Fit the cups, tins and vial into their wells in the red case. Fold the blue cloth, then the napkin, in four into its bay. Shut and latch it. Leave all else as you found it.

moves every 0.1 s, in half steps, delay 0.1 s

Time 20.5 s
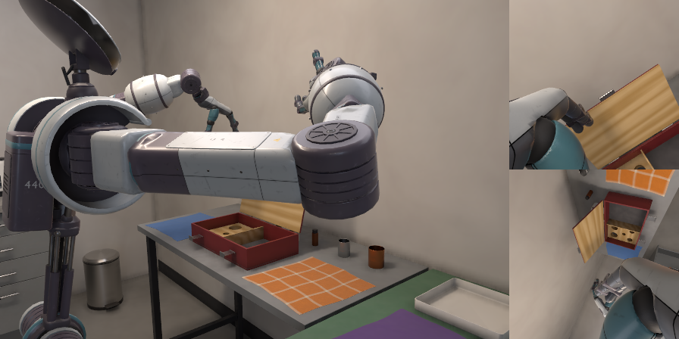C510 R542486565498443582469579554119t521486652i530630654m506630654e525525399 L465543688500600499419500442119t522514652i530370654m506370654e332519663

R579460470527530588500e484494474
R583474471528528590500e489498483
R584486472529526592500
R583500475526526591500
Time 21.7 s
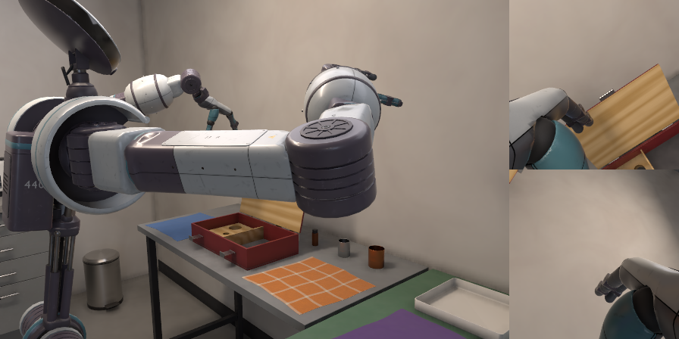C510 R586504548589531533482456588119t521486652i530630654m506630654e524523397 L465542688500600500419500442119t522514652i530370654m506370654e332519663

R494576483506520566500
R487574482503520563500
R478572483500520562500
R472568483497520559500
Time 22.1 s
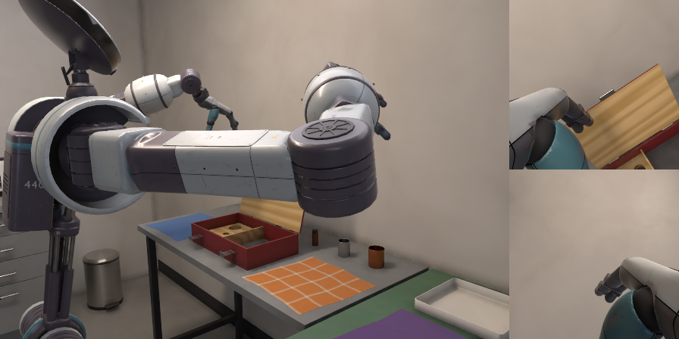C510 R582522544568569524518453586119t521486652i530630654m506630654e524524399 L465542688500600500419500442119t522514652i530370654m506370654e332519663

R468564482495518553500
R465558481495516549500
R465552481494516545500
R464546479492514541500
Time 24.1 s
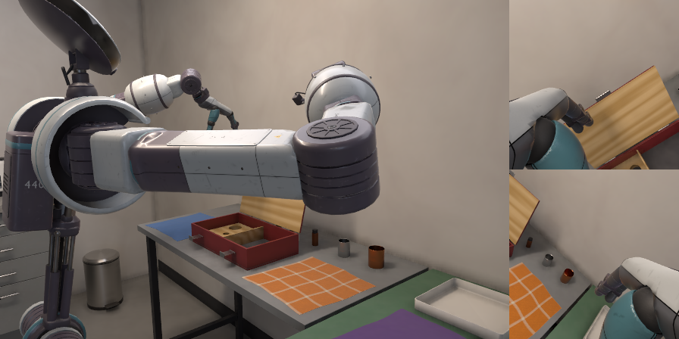C510 R558548532500600500563500578119t521486652i530630654m506630654e526524402 L466543682500600500420500440119t522514652i530370654m506370654e333519663

L517502404500492500500e520486503
L517502404500492500500
L518502406501492502500
L515504411501494502500
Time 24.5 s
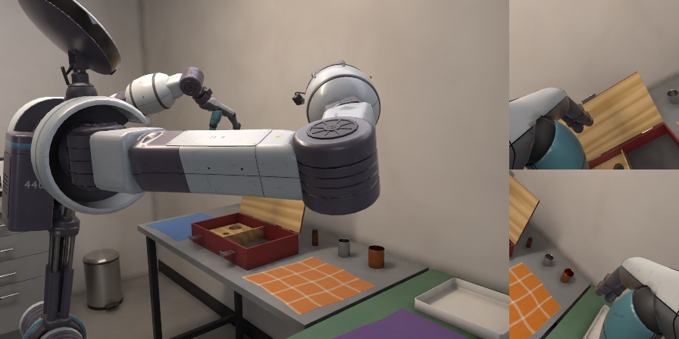C510 R558548532500600500563500578119t521486652i530630654m506630654e526524402 L469543661501600500424501435119t522514652i530370654m506370654e337517664

L513502429500494500500
L509502450498496501500
L505500473
hold
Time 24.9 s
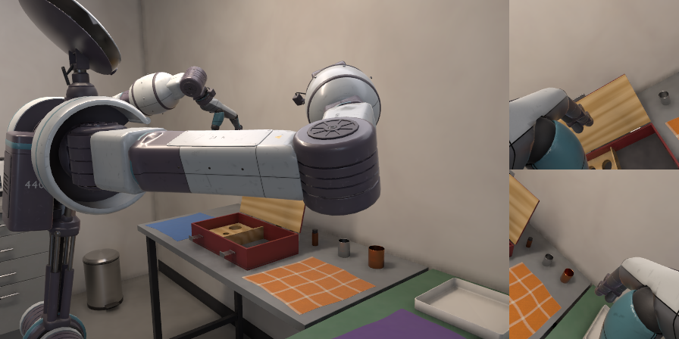C510 R558548532500600500563500578119t521486652i530630654m506630654e526524402 L472543647500600500427501432119t522514652i530370654m506370654e344516665

hold
hold
hold
B501501500
B502504499
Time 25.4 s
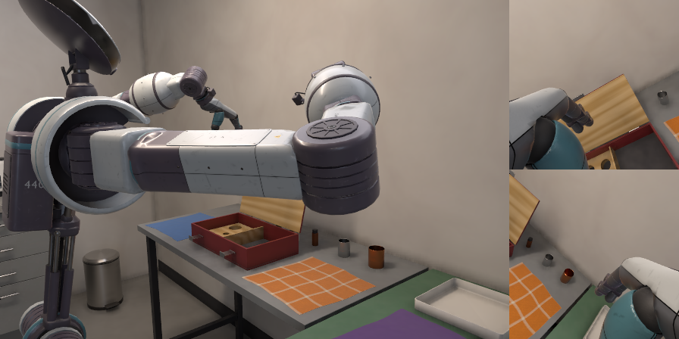C510 R558548532500600500563500578119t521486652i530630654m506630654e526524402 L472543647500600500427500432119t522514652i530370654m506370654e345516665

B504507499
B505510499
B507512498
B508515497
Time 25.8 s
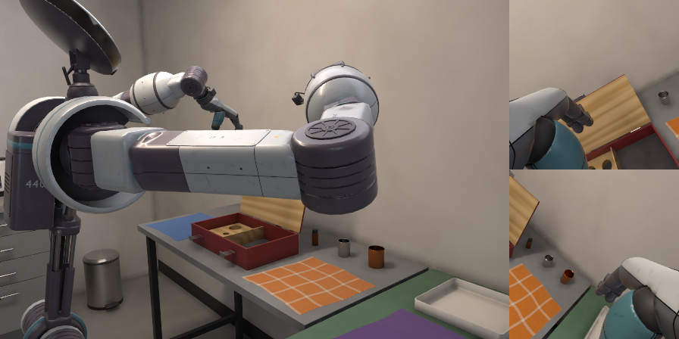C510 R558548535500600500563500578119t521486652i530630654m506630654e525524406 L472543650500600500426500432119t522514652i530370654m506370654e345516670

B510517497
B511520497
B512522497
B514524497
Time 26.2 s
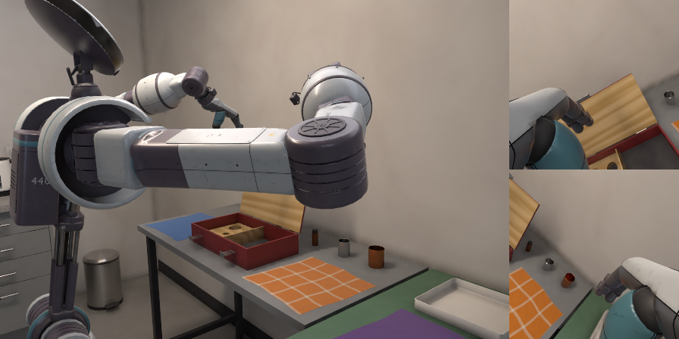C510 R557548541500600500564500577119t521486652i530630654m506630654e524524411 L472543656500600500426500433119t522514652i530370654m506370654e345516677

B515527496
B516529495
B517530495
B518532495
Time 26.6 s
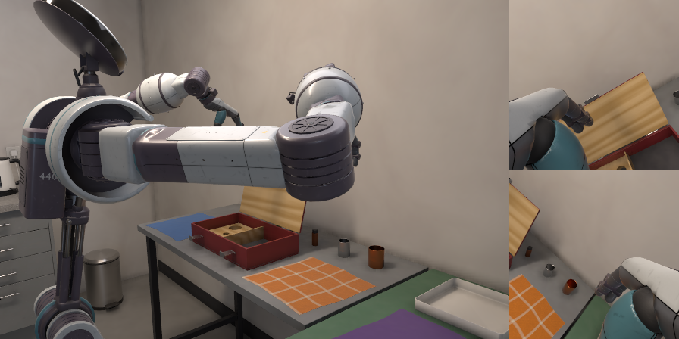C510 R556548554500600500565500576119t521486652i530630654m506630654e520524426 L472543670500600500425500434119t522514652i530370654m506370654e346516694

B519534495
B520535495
B521536495
B521537494
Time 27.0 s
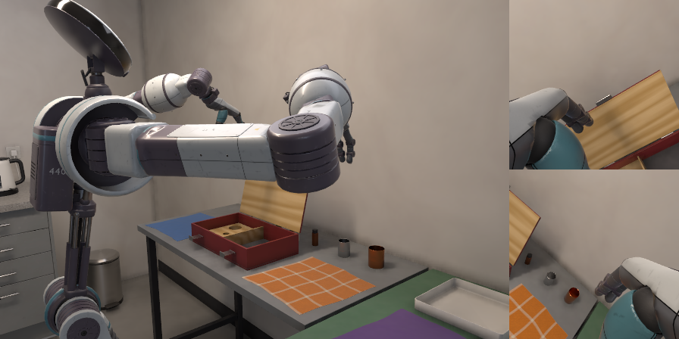C510 R555548568500600500566500575119t521486652i530630654m506630654e517524441 L473543686500600500424500435119t522514652i530370654m506370654e347516712

B521538494
B522539494
B523540494
B523540494
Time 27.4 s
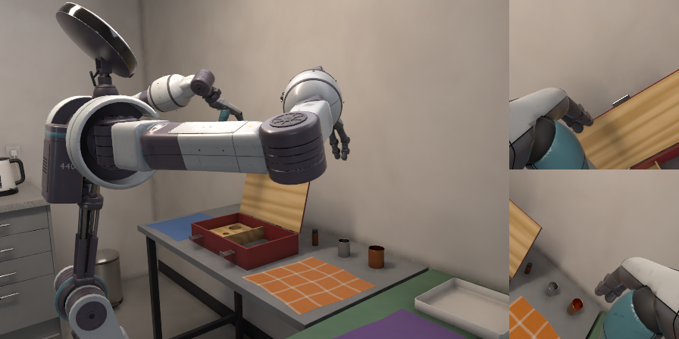C510 R554548582500600500567500574119t521486652i530630654m506630654e515524454 L474543701500600500423500436119t522514652i530370654m506370654e348516727

B522540494
B522540494
B522540493
B522539494
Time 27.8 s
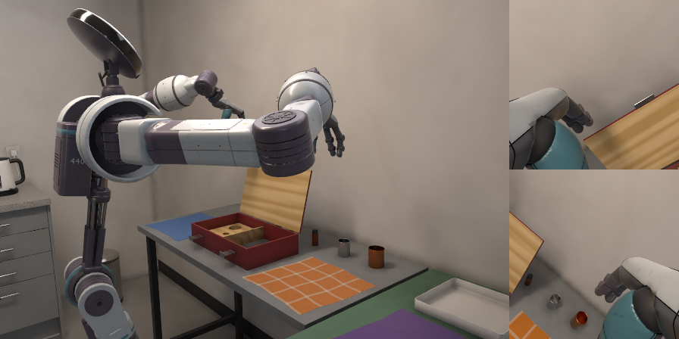C510 R553548599500600500569500573119t521486652i530630654m506630654e512524472 L476544720500600500422500438119t522514652i530370654m506370654e350516748

B522538494
B521537494
B521536494
B520535495
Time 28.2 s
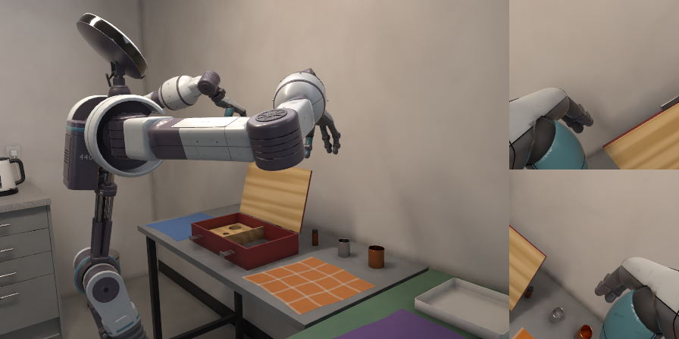C510 R553548615500600500570500571119t521486652i530630654m506630654e509524488 L478543737500600500420500439119t522514652i530370654m506370654e353516767

B519534495
B518533495
B517531495
B516529496
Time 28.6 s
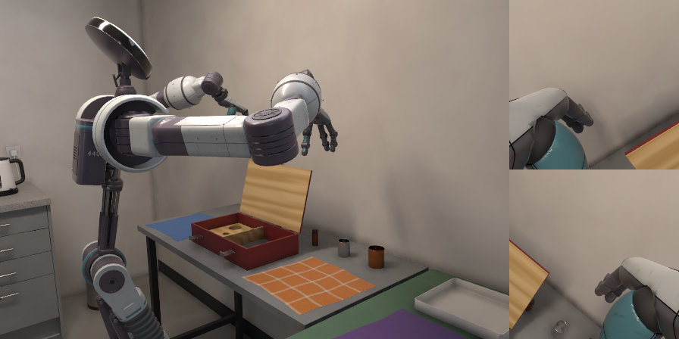C510 R553548630500600500571500570119t521486652i530630654m506630654e507524503 L479543753500600500420500441119t522514652i530370654m506370654e355516785

B515527496
B514524496
B513522496
B511520497
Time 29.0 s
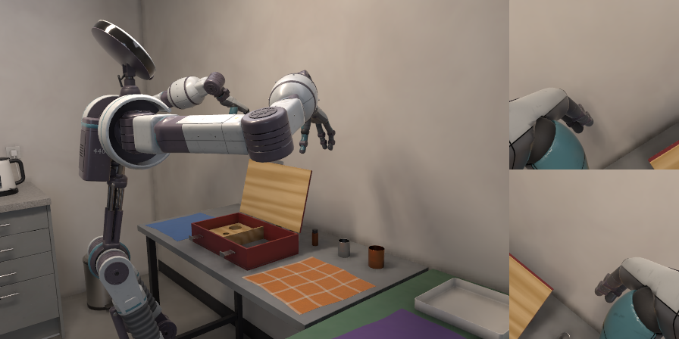C510 R553548642500600500572500569119t521486652i530630654m506630654e505524518 L481544767500600500419500442119t522514652i530370654m506370654e358516802

B510518497
B508515498
B507512498
B505510499
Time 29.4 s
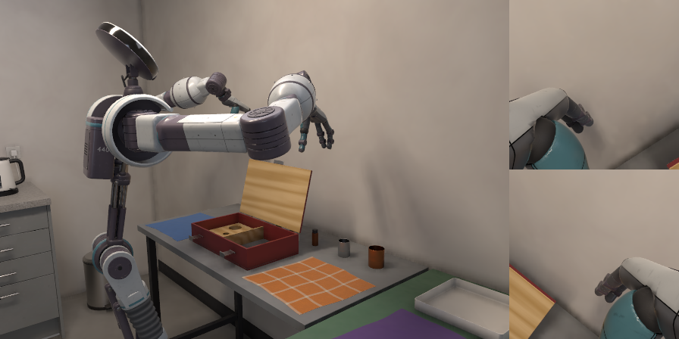C510 R553548649500600500573500569119t521486652i530630654m506630654e504524523 L482543773500600500418500442119t522514652i530370654m506370654e359516808

B504507499
B502504499
hold
hold
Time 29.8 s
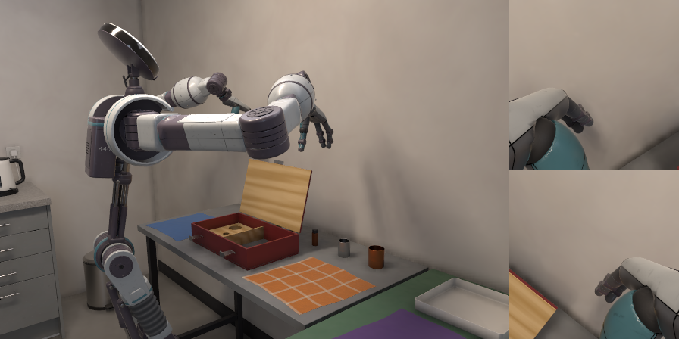C510 R553548652500600500573500569119t521486652i530630654m506630654e504524526 L483544777500600500418500443119t522514652i530370654m506370654e359516812

hold
hold
hold
R503504501
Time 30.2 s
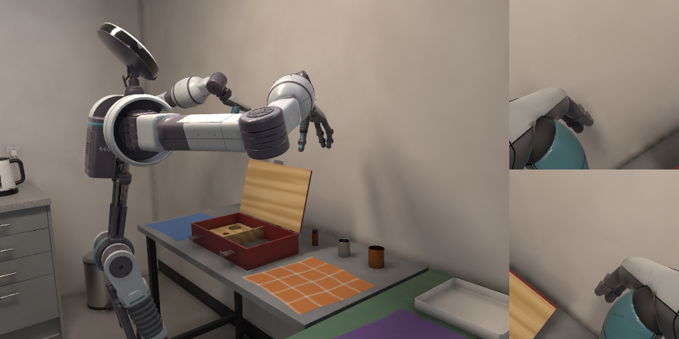C510 R553548651500600500573500569119t521486652i530630654m506630654e504524526 L483543776500600500418500443119t522514652i530370654m506370654e359516812

R515520494501504502500t500503501i500497501m500496500
R528540485503510503500t500507501i500493501m500493500
R543564477504518505500t500510501i500490501m500490500
R553578471507522506500t500511500i500490500m500489500
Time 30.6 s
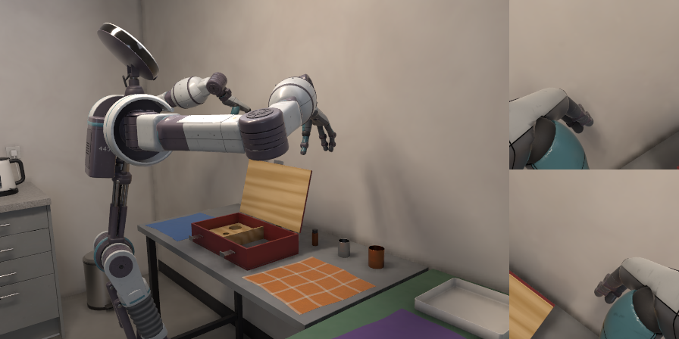C510 R556552650499600501575500566117t522489653i530626655m506627654e503525525 L483543777500600500418500443119t522514652i530370654m506370654e359516812

R557586470508524505500t500510500i500490500m500489500
R556586468508524505500t500501500i500501500m500499500
R556584468508522503500t500510501i500494500m500496500e488516485
R556584468510522503500t500503500i500499500m500498500
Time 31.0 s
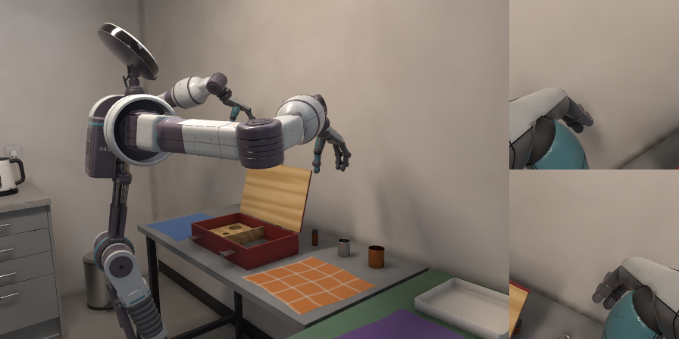C510 R569572643494600507586502550096t522500653i530617655m506616654e500531522 L483543776500600500418500443119t522514652i530370654m506370654e359516812

R554586469510520503500t500504500i500497500m500495500
R554586469508518503500t500498500m500499500
R556586468507518502500t500512500i500491500m500496500
R558586467507518502500t499500500i500501500m500499500
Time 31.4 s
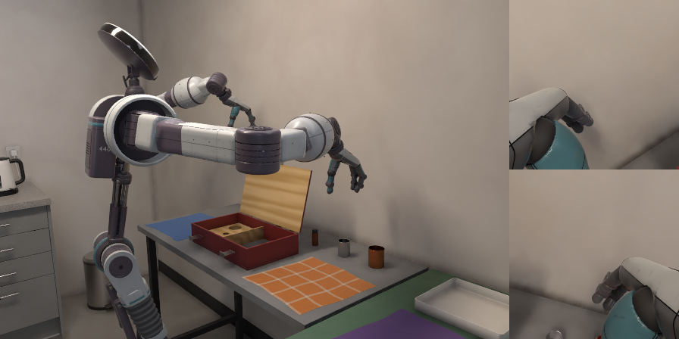C510 R580588638492599514592502539088t522505654i530613655m506612654e499535521 L483543776500600500418500443119t522514652i530370654m506370654e359516812

R558586467509520501500t500499500i500499500m500499500
R558584467509520501500e503518507
R558582467508520499500e506518511
R556582468510522498500e507524512
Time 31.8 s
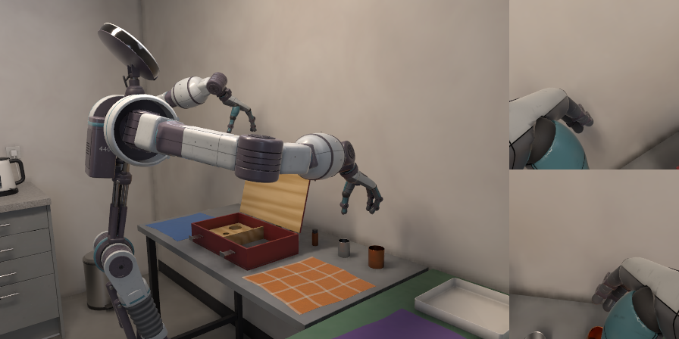C510 R594609630492597521597502524084t521506654i530610655m506611654e500541523 L483543776500600500418500443119t522514652i530370654m506370654e359516812

R553590469508522499500
R549582473507522497500
R536570482507518497500
R520554490505512496500
